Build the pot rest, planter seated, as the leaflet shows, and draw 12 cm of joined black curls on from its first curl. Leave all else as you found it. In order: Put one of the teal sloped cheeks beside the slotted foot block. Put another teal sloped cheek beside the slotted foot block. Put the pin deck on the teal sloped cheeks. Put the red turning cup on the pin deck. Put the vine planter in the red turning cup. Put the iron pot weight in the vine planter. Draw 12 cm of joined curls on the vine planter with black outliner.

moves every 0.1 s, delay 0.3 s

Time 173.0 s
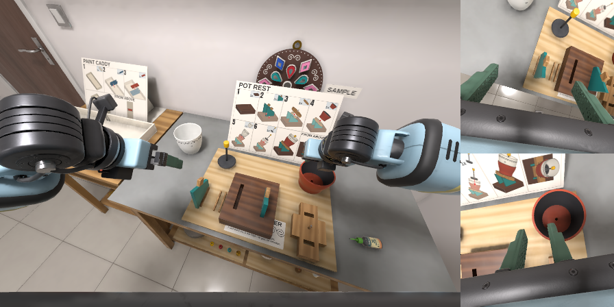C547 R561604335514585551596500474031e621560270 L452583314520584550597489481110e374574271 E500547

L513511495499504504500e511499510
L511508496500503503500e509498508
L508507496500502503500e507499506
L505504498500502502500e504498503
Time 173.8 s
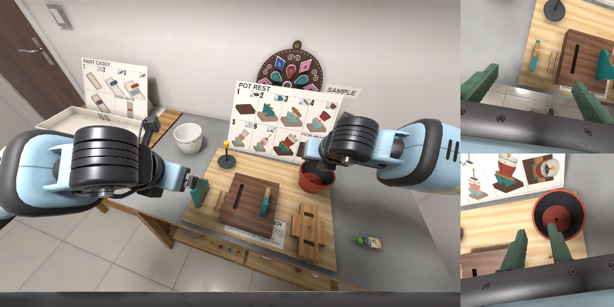C547 R561604335514585551596500474031e621560270 L463592310514587548596500472110e384573280 E500547

L500522502500500500460
L501530504500500500460
L501534505501500500460
L502532506501500500471
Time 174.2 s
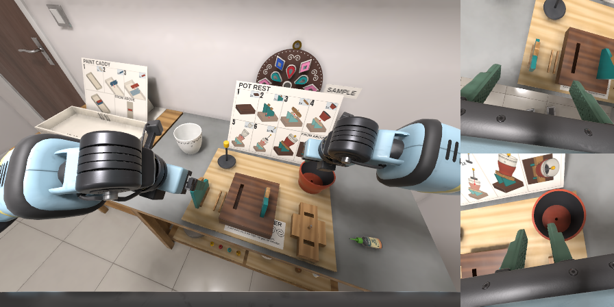C547 R561604335514585551597500474031e621560270 L463596310514587548596500471096e384574279 E500547

L502526508
L503521509
L502516508
L501509505
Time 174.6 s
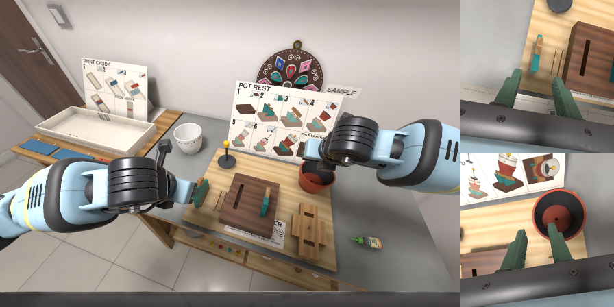C547 R561604335514585551597500474031e621560270 L464609313514586548596500471045e383581275 E500547

hold
hold
hold
L501508506
